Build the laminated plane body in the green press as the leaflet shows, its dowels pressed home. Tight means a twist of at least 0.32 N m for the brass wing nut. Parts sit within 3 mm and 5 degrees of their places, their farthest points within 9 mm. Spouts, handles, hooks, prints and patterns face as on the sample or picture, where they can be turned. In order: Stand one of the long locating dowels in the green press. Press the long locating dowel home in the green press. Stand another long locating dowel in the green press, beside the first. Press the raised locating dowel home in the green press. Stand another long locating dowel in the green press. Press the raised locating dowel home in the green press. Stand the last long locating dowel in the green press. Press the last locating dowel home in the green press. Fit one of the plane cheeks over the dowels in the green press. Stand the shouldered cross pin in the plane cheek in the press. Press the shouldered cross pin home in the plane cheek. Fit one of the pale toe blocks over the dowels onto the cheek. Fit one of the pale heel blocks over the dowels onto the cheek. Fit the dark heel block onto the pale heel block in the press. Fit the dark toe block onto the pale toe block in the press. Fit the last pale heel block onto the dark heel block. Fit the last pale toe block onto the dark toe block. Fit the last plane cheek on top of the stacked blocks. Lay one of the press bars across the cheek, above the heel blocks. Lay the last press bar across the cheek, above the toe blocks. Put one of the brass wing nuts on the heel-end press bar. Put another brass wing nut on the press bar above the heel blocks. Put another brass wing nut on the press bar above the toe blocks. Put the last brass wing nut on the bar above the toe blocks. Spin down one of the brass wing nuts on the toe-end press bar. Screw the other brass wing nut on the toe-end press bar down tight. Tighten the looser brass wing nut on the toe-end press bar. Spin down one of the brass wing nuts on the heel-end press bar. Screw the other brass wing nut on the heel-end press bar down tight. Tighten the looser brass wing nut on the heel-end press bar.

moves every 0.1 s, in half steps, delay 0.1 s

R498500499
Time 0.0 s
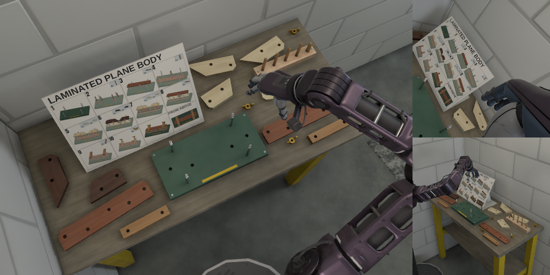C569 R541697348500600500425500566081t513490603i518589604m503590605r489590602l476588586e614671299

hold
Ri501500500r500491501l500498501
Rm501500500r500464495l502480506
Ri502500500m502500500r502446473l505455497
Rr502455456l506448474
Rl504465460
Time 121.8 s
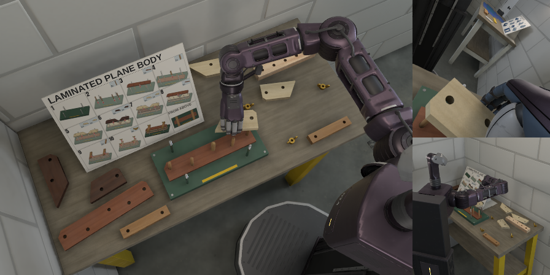C569 R528755361500600500513500401053t512507605i517573605m503573605r489573603l477569592e586697392

R507520476500460500500
R503530477500464500500
R502536481500472500500
R501532487502484500500
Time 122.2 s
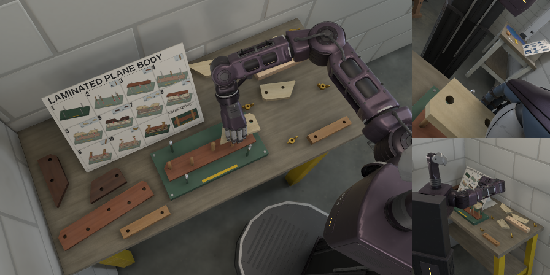C569 R529760357500600499539499408053t512507605i517573605m503573605r489573603l477569592e580698389

R503520495502494500500
R503506497500498500500
hold
hold
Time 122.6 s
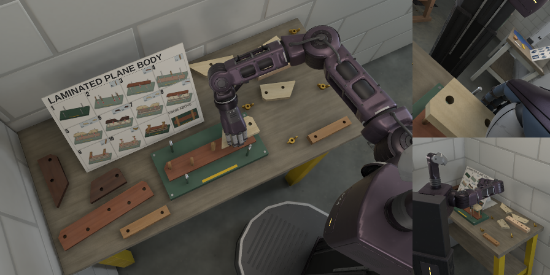C569 R529763356500600500544500410053t512507605i517573605m503573605r489573603l477569592e578700388

hold
R499500496e493488497
R501506498
R501510498
R502512500500498502500
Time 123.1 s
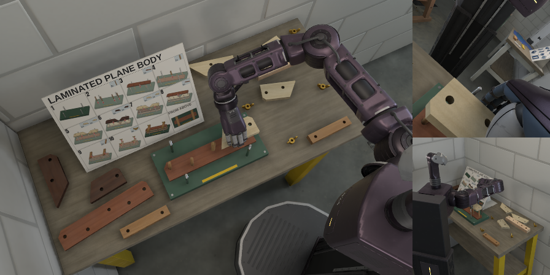C569 R529764356500600499544500410053t512507605i517573605m503573605r489573603l477569592e577699387

R501510498e500500500
R501510498e498494499
R501510498
R501510498
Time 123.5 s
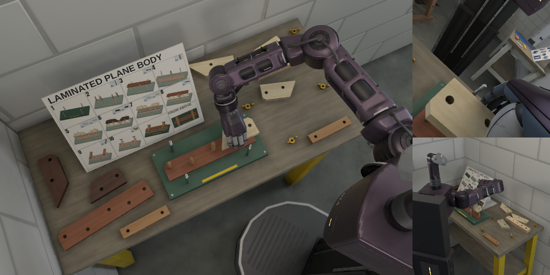C569 R529766356499600499544500410053t512507605i517573605m503573605r489573603l477569592e577699387

R501508498t501529495i499484499r501496499
R501498498
hold
hold
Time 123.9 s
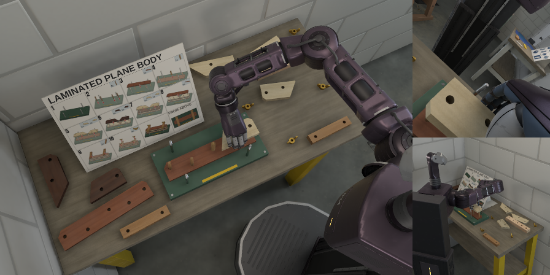C569 R529767356499600499544500410053t512507605i517573605m503573605r490573602l477569592e577699387

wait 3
Rt501522497i500488499m501493499
R499500496t500507500i500496500m500498500r500499500
Rt500499500i500501500m500501500r500501500l500501500
Rt500497500i500503500m500503500r500504500l500504500
Rt500496500i500505500m500505500r500506500l500505500
Rt500493500i500507500m500507500r500506500l500510498
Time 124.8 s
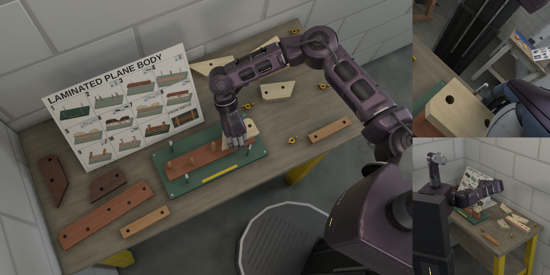C569 R529767356499600499544500410058t512504605i517575605m503575605r490575602l477571592e576700387

Rt500495500i500503500m500503500r500502500
R501498498t500498500
R501496498t500501500
R501488498i501499500m500499500
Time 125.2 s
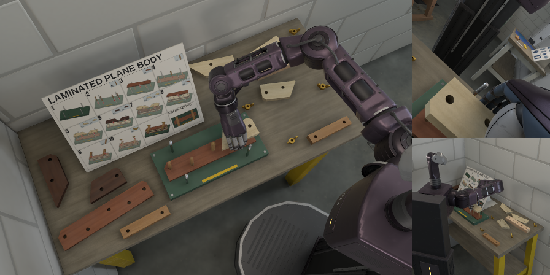C569 R529767356499600499544500410068t512499605i517579605m503579605r490579602l477579590e576700387

R501480498
R501478498e499474502
R499480496t500505500i500495500m500494500r500494500l500491502e498474499
R492488494t500512500i500488500m500488500r500488500l500489502
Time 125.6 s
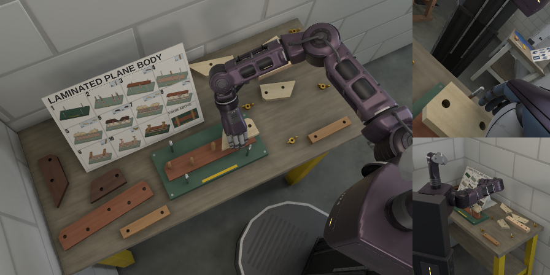C569 R529764356499600500544500410066t512500605i518578605m503578605r490578602l477579590e577697387

R488496491501502498500m500488500r500488500
Rt500502500i500499500m500499500r500495500l500498500
Rt501510499i500495499m500497499r500497500l500498500
R500498498t500501500i500498500
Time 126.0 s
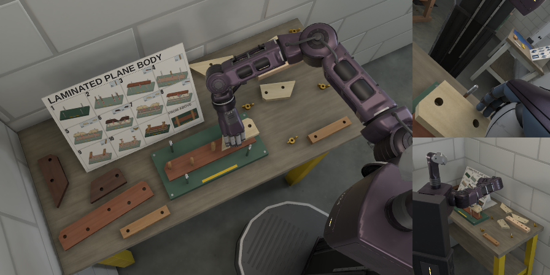C569 R527763355500600500544500410047t512509605i518569606m503569606r490567602l477570592e575696386

Rt501509499i500493499m500495499r500497500l500496500
Rt500501500i500498500m500496500
Rt500509499i500496500m500499500
R501500498t500499500i500501500
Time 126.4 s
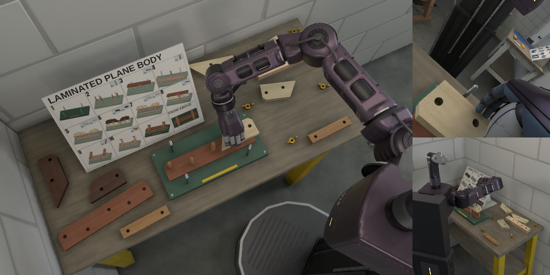C569 R527763355500600500544500410036t513516604i518563605m503564605r490565602l477566592e574696386

R501508498i500500501m500500501
R501524498i500501500e491502496
R501540498
R501552498m500499500
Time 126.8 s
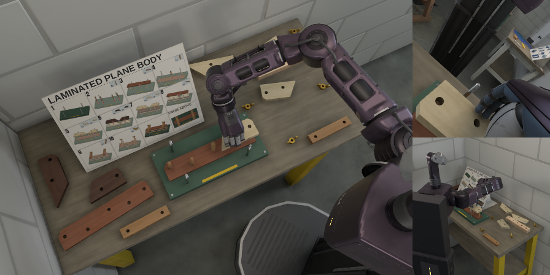C569 R527765355500600500543500410036t513515604i518563605m503564605r490564602l477566592e574696386

R502562500
R500572500t499502501i500503501m500502501
R500572500t498503501i500504501
R500564500m500503502e487532489
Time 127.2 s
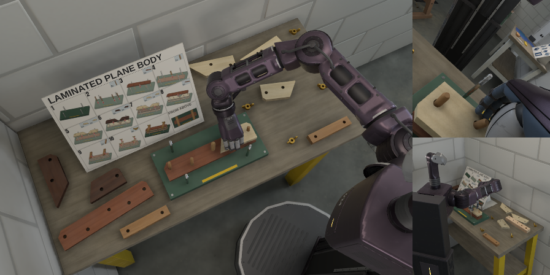C569 R528773355499600500543501410036t514513604i518561605m503562604r490564602l477566592e573700385

R500550498t498503501i500504501
R500536498i500505501
hold
Rt498503500
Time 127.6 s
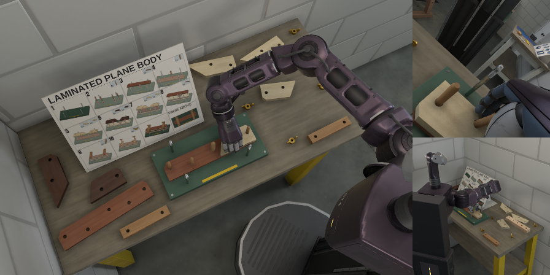C569 R528778355499600501543501410036t513514605i518562605m504563605r490564602l477566592e571703383

Rm500503502
R500520500t498500499i499508500m500506501r500503500l500503500
R500502498t498499499i499509500m500507501
R501476498t498498499i499510500m500508501l500503500
R501436498t498496500
R502402501500502500500t500493500i501503500m500505499r500505500l500505500e520444516
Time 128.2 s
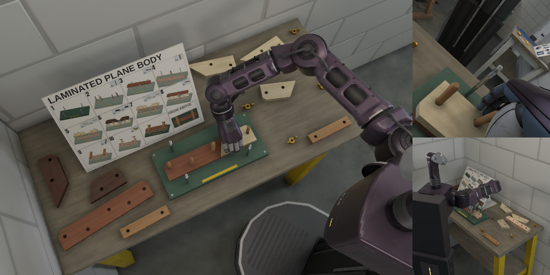C569 R527777355500600500544500410043t512514604i517570605m503569606r490567602l477568592e572702384

R509394510500512500500t501486500i501508500m500510499r500513500l501510499e531440519
R514406523500524500500t501493500i501502500m500503499r500507500l500506500e547446524
R519440537500534500500t501491500i500506500m500506500r500508500l500505499e555464526
R520470543500540500500r500504500l500504499
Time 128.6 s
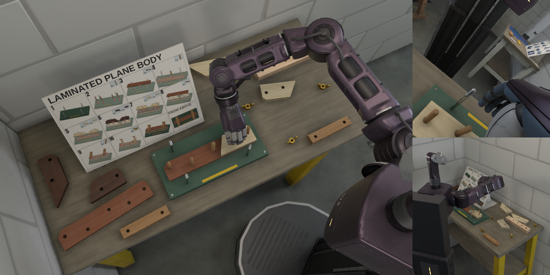C569 R529757358500600500536500407061t512503604i518577605m503577605r490576602l477577591e578691388

R520490543500540500500
R520500543500540500500
R520502543500542500500
R521502544500542500500
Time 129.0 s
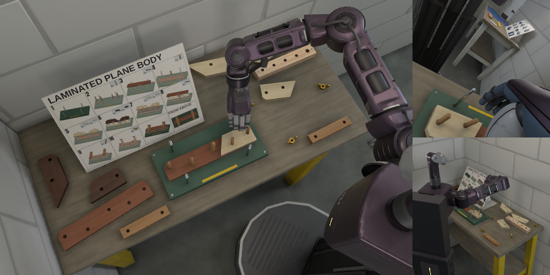C569 R533754367500600500509500400068t512499604i518580605m503580605r490580602l477579590e590689393

R521502544500540500500
R521504544500540500500
R520506543500540500500e551502509
R520506543500540500500e545496506
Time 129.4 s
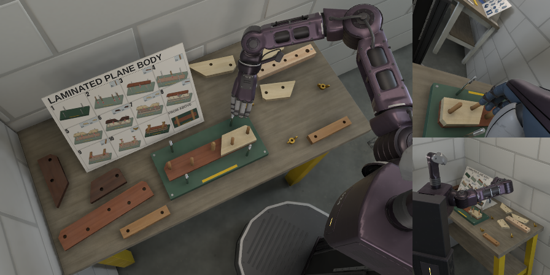C569 R537754377500600500479500402068t512499604i518580605m503580605r490580602l477579590e601690396

R520510543500542500500e548504505
R521514544500542500500e552516504
R521516544502540500500e548520503
R521514544502540500500
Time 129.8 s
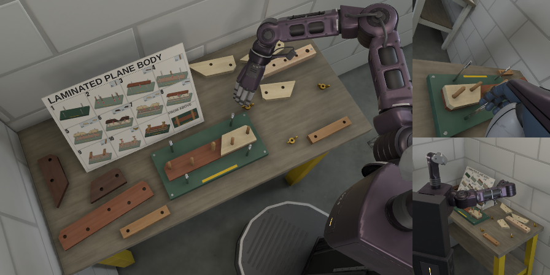C569 R541757386500600499452499412068t512499604i518580605m503580605r490580602l477579590e611691397

R520516543500540500500
R520516543500540500500
R521516544500542500500
R520514543502540500500
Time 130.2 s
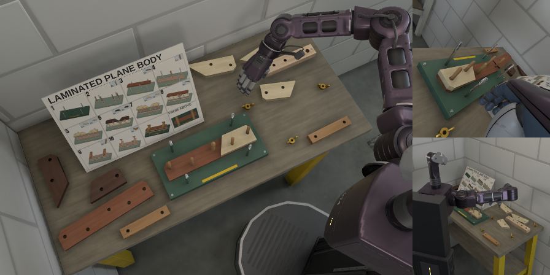C569 R545760396500600500429500430068t512499604i518580605m503580605r490580602l477579590e619694397

R520516543502540500500
R520516543500540500500
R521516544500542500500
R521514544500542500500
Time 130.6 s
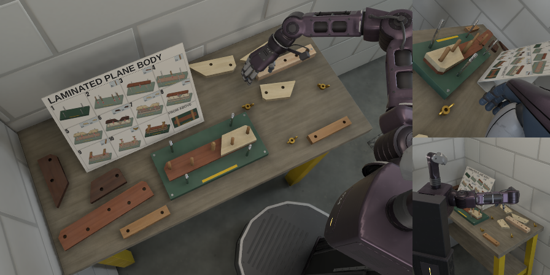C569 R549763405500600500412500453068t512499604i518580605m503580605r490580602l477579590e626695396

R520516543502540500500
R520516543502540500500
R520514543502540500500
R518514543500540500500
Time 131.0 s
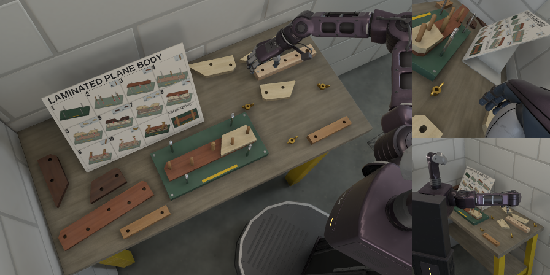C569 R554767415500600500402500480068t512499604i518580605m503580605r490580602l477579590e631696395

R518514543500540500500
R521516544500542500500
R521516544502542501500
R521516544502540500500
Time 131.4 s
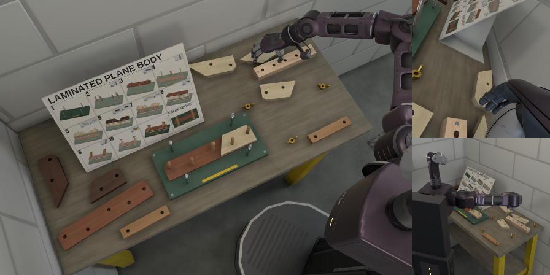C569 R558770424500600499400500509068t512499604i518580605m503580605r490580602l477579590e633697395

R518514543502540500500
R518514543500540500500e500508498
R518514543500542500500e500508498
R520514543500542500500e494508501
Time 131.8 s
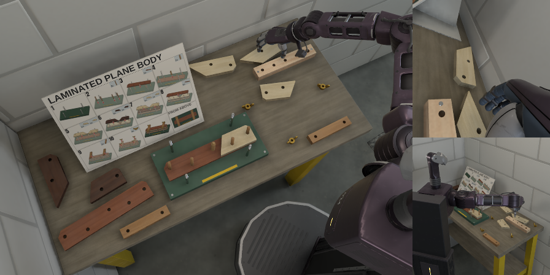C569 R562773434500600500407500537068t512499604i518580605m503580605r490580602l477579590e633698395

R518514543502542500500e492506500
R518516543502542500500e486510503
R520516543500540500500
R520514541500538500500
